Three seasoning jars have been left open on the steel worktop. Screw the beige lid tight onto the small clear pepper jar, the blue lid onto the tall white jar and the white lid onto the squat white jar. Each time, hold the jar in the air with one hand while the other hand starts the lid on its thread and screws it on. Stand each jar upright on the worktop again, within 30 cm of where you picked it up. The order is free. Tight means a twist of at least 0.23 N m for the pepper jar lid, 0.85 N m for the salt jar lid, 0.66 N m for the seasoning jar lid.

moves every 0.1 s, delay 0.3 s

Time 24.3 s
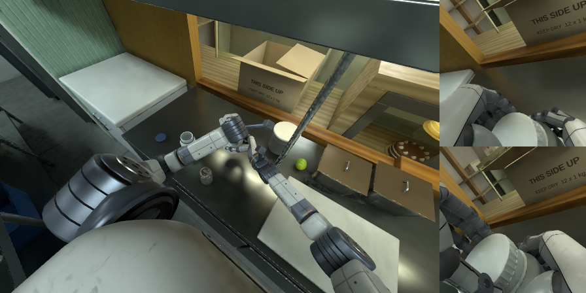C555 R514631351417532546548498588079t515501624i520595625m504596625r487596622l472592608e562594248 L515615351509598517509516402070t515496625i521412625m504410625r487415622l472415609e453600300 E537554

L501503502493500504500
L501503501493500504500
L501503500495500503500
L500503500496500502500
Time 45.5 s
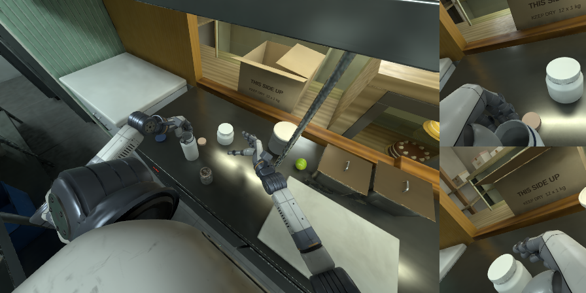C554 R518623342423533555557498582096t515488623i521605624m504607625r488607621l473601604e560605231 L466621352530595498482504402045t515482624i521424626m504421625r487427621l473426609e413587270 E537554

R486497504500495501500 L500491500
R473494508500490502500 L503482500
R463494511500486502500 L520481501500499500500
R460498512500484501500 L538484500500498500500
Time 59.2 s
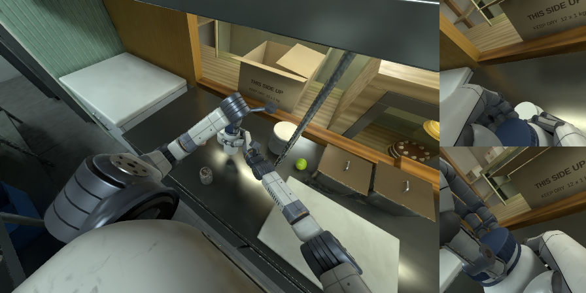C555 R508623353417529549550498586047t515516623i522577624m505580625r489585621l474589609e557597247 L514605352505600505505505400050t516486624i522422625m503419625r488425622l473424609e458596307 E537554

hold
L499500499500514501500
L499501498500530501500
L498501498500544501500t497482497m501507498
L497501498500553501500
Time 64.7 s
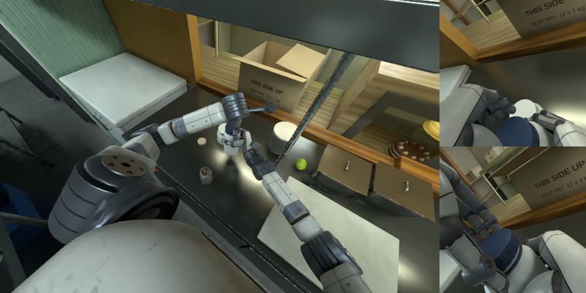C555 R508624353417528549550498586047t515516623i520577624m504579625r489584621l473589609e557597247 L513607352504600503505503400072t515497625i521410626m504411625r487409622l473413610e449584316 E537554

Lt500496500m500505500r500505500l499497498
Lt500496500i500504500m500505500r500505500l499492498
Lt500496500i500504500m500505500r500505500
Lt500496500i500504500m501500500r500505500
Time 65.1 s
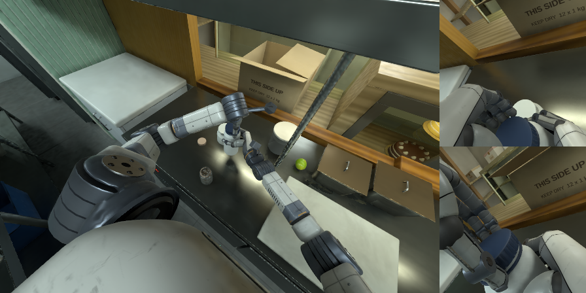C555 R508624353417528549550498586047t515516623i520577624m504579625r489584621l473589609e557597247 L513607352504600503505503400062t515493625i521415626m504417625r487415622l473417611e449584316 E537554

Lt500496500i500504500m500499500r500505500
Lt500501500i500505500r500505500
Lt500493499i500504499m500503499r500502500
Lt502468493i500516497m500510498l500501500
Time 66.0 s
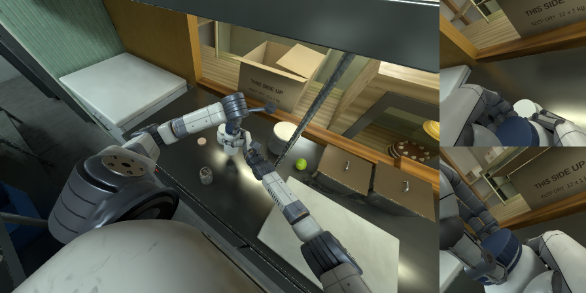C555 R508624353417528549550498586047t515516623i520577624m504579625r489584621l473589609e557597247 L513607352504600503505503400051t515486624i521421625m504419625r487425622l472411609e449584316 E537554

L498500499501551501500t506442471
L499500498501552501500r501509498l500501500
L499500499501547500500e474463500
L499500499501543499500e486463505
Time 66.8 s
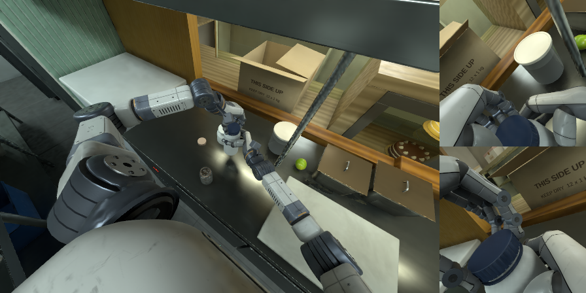C555 R508624353417528549550498586047t515516623i520577624m505579625r489584621l473589609e557597247 L513607351504600501413504451049t517484624i523421625m504419625r487428622l472414610e426563316 E537554

L499501499501535501500r501505499l500501500
L499501499501536501500t502442471r501503499
Rt504555476i501469492m500481493l500497501 L498501499501536501500t499442471r500498500l500501500
Ri501469492r500489498l500497501 L497501499501536502500
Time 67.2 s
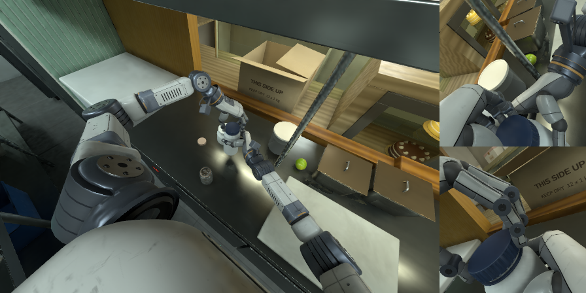C555 R508624353418528549551498586047t515516623i520577624m504579625r489584621l473589609e557597247 L512607351504600499400504505049t519484624i521420625m503420625r487429621l472416610e432565319 E537554

L497501499501533502500t493444471i501540487r500499500l500501500
L497501499501525502500t490445472m504521494r500507499
Ri500473493r500490499l500498500 L496501499501518503500
Ri500477495m501488496r500490499l501497501 L495501500501515503500t490446471i494539487m504523493r501504499l500501500
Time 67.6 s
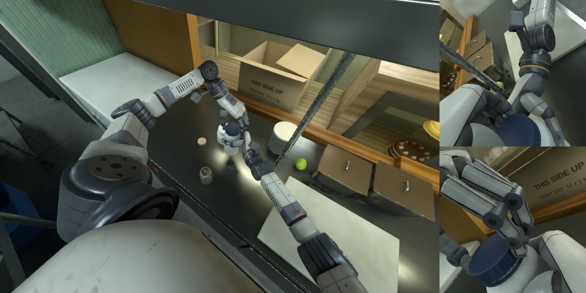C555 R508624353418528550552498586044t515517623i521575624m504577623r489581621l472589609e555598246 L512607351504600498415504553047t527482624i519418625m501421625r488429621l473417610e445568324 E537554

L496501500501514503500i490537488m505524493r501498500
L496501500502514503500t489446472
L496501501502514502500r502502500l500501500
L496501502502511502500m506526492r503509498
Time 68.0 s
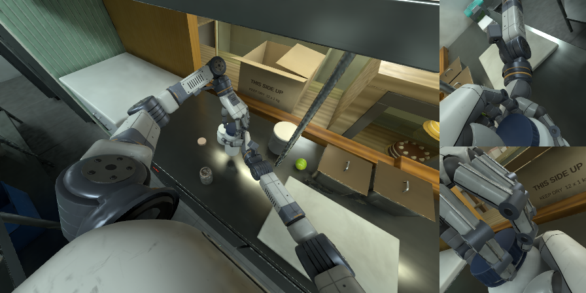C555 R508624354419528551553498585039t516518623i521571623m504573623r488579620l472590609e554598246 L512607351504600498433504574045t526481624i529421625m500420625r487430621l472419610e453568326 E537554

L496501502502509503500
L497501502502508503500m503526492r504506499
L497501502502507502500
L496501502502507502500
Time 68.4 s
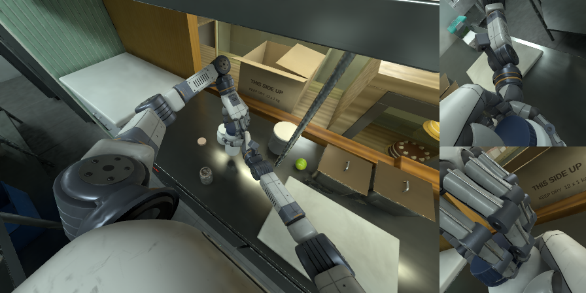C555 R508624354419528551553498585039t516518623i522572623m504573623r488579621l473590609e554598246 L512607351503600497445504583045t526479624i519420625m503419626r485428621l472420610e457567327 E537554

L496501502502507502500m502525492r503509498
hold
hold
L500500500500500500500
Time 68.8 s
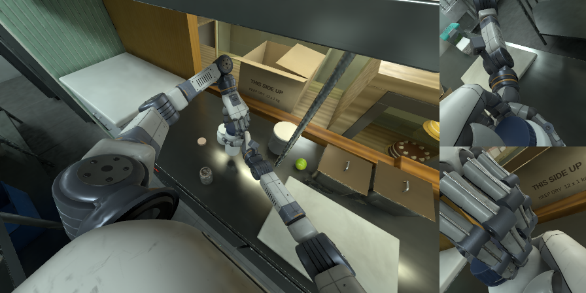C555 R508624354419528551553498585039t516518623i522572623m504573623r488579621l473590609e554598246 L512607351502600497451504587045t527479624i517420625m503419626r486427622l472420610e459567327 E537554

hold
Lt488447472m503523493r503507498
Rt503553477l501497501
L500500500500500500500
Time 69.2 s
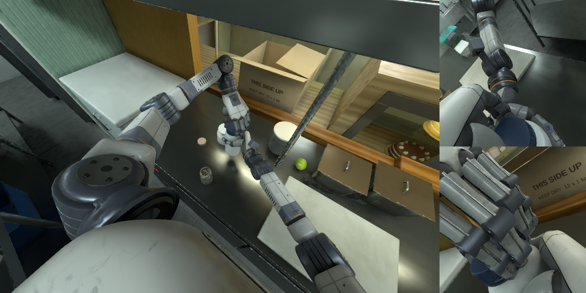C555 R508624354419529551553498585039t516518622i522572623m504573623r488579621l473590609e554598246 L512607350503600496451505587044t527479624i516421625m503420625r486428622l472420610e460567327 E537554

Lr503509498
hold
Lr503510497
L500500500500500500500
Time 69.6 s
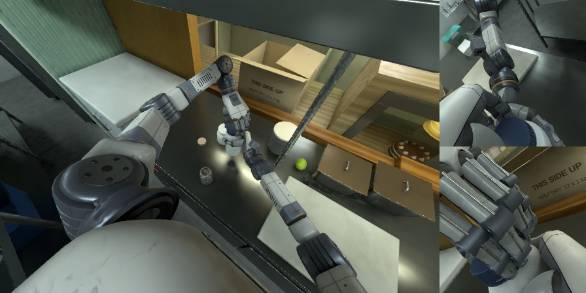C555 R509624354419529551553498585039t515518622i522572623m504573623r488579621l473591609e555598246 L513607350504600495449506586044t527479624i517421625m504419625r486427622l472420610e459567327 E537554

Rt503553478m500489497l501497501
hold
hold
Lt490447473i503536489m501522494
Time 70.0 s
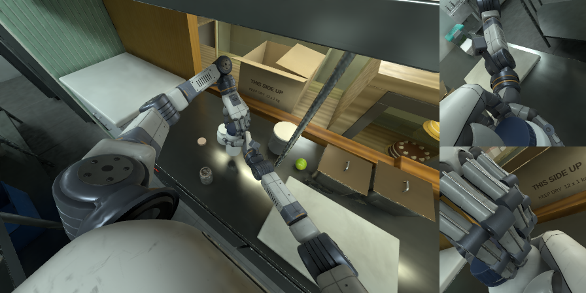C555 R509624354419529550552498585038t515518622i522572623m504572623r488579621l473591609e555598246 L513607350504600494448507585045t527480624i517421625m504419625r486427621l472420610e459568327 E537554

Lt494472492i502518497m501511498r502504499
Lt500501500i499500500m501500500r500499500
Lt499502500i498498500m500498500r500498500l500497500
Lt498504500i498496500m500496500r499495500l500496500
Lt494516500i500489500m500489500r500488500l500488498
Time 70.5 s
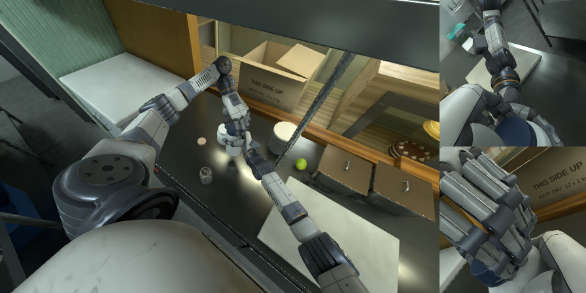C555 R509624353418529550552498586038t515518622i522572623m504572623r488579621l473591609e556597246 L513607350504600494447507585045t528480624i519421625m504419626r487427621l472420610e459568327 E537554

Rt505552478m500490497l501497501 Lt489524499i502481499m500480499r501480500l500485496
Lt489516500i503485499m500487499r501485500l500490497
Lt493505500i503497500m500499499l500498499
Lt496498501i502506501m500506500
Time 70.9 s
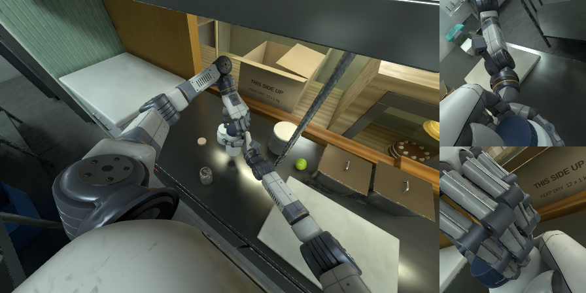C555 R508624353418529549551499586038t513518622i522572623m504572623r488579621l473592608e557597247 L513607350504600494449507585057t527486624i517414625m504414626r486422621l472414610e459567327 E537554

Rt506552478l500497501 Lt498497500
Lt499498500m500503500
Ll501500500
Li500501500
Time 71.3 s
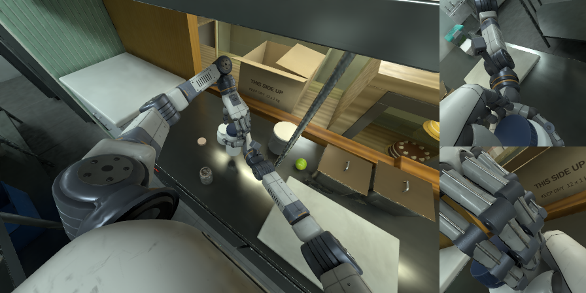C555 R508624353417528549550498586038t513519622i522572623m504572623r488579621l473592608e557597247 L513607350504600494449507586082t516501624i520404625m504405625r487407622l472406607e459567327 E537554

R500502500 L498496501500499500500
R500505500 L495490503501497499500
R500509499 L496487504502493497500
R501512498500501501500t507552478l500497501 L499488504503488496500
R504513496500502501500 L502491508504481494500
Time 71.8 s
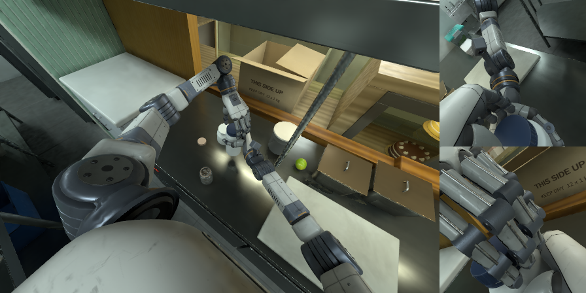C555 R509624353417528549550498586038t514519622i522572623m504572624r488579621l473592608e557597247 L512607350504600494448507585077t515499624i521407626m504407625r487407622l473406607e459567327 E537554

R505512493500503502500 L504495512505475492500
R506511492500503502500 L506499515506472490500
R506511492499502501500 L507501518507471490500
R506509494499502501500 L509503521508470490500
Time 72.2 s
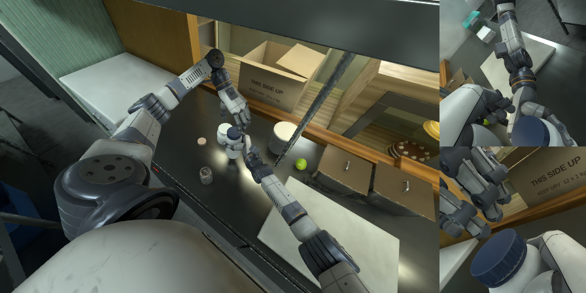C555 R509629352418527550552499586038t514519622i522572623m504572624r488579621l473592608e556597247 L512602353510599500434507575077t515499624i521407626m504407625r487407622l473406607e451567326 E537554

R504508495500501501500 L511504523508470489500
R502507497 L510504521507473490500e483500491
R501505499 L509504519505478492500
R500503501 L506503512504486495500
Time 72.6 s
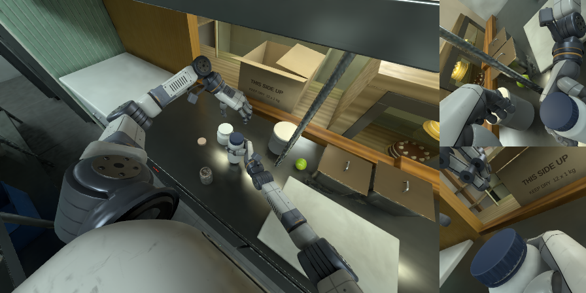C555 R512634349419526553555501584038t515519622i522572623m504572624r488579621l473592608e555600243 L516602361521596517409512541077t515499624i521407626m504407625r487407622l473406607e439569321 E537554

L503501504502494498500
R500499500t507552478r501489498
hold
hold
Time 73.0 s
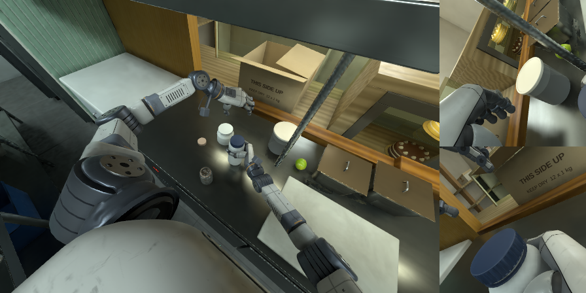C555 R512637348419525553555500584038t515519622i522572623m504572624r488579621l473592608e555599244 L520603370524592532403522511077t515499624i521407626m504407625r487407622l473406607e434570318 E537554

R500501500
R500503500
R500503500
R500504500
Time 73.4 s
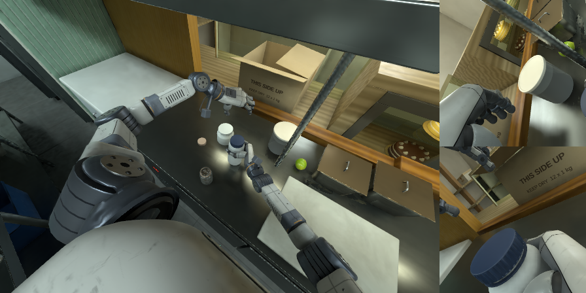C555 R512636348419525553555500584038t515519622i522572623m504572624r489578621l473592608e555599244 L520603370524592532403522509077t515499624i521407626m504407625r487407622l473406607e434570318 E537554

R500505500 L500500500
R500499500
hold
hold
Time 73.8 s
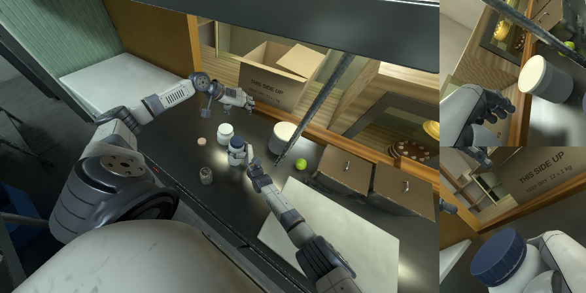C554 R512638348419525553555500584038t516518622i522572623m504572623r489578621l473592608e554599245 L520603370524592532403522510077t515499624i521407626m504407625r487407622l473406607e434570318 E537554

hold
hold
hold
Rt504548481i498479495m501492497r500490498 L492510502499491498500t500497500i500501499m500503500r500503500l500505502
R500500500t501523495i499490499m500496499r500496499l500499500 L485520504498482496500t500494500i500504499m500505500r500505500
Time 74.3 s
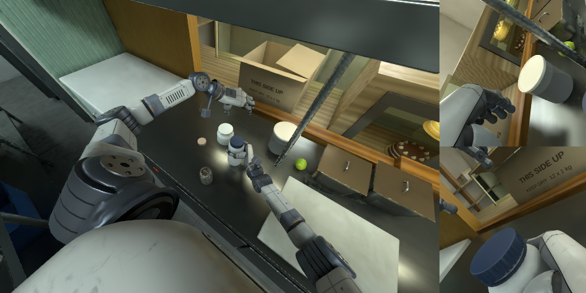C554 R512637348419525553555501584038t516518622i522572623m504572624r489578621l473591608e555599245 L520603370524592532403522510077t515499624i521407626m504407625r487407622l473406607e434570318 E537554

Rt500499500i501500500m500501500r500501500l500501500 L482525505497479496500i500504500m500505500r500505500
Rt500498500i501502500m500503500r500503500l500503499 L483524505497479495500t500492500i500504500m500502500
Rt500498500i501504500m500505500r500505500l500505498 L484523503497478495500t501477499i500512501m500506500
R501499499t500490501i500514501m500516500r500513500l500507497 L485520501497478495500t499500500i500502500m500501500r500501500
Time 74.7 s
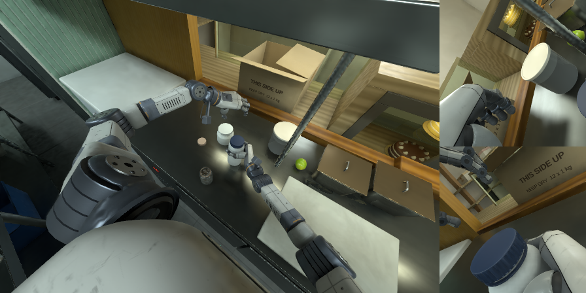C554 R512637348419525553555500584040t516517622i521573624m504572624r488578621l473591609e555599245 L516609371521592534404525492070t516495624i521410625m504411625r487410621l473410609e430570316 E537554

R507497495t500476501i500529501m500526501r500519501l499512494 L484518500496477495500
R515494491t500474499i499527500r500514500l499509495 L483517499496477495500t499512500
R528488483500497499500t500488500i499512500m500512501r499509500 L481516499497477495500i500498500
R535482475499494499500t500500501i499499500l500499500 L480514498497477495500
